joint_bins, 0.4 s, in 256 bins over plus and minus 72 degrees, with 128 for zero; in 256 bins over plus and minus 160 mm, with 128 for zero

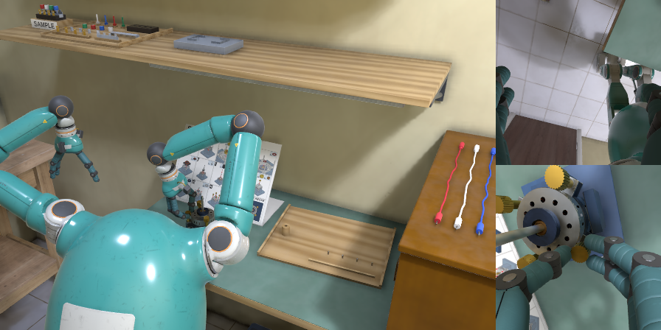R joints 161 40 -102 116 -59 80 126, 361 -23 981, 17 -27 -95, -84 46 -28, 12, tips 0 -15 146, 12 14 147, -12 15 146. L joints 124 109 -54 122 -51 115 -37, 320 341 1095, 0 0 -100, 0 -100 0, 126, tips 0 75 145, 12 -74 147, -12 -74 147. Torso joints 378. Camera -834 -500 1815, 86 20 -46, 22 -98 0

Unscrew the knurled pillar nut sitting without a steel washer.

122 129 135 128 124 134 150 0 128 128 127 128 127 127 128 127 127 128 127 128 128 128 128 128 255 128 128 128 128 128 128 128 128 128 127
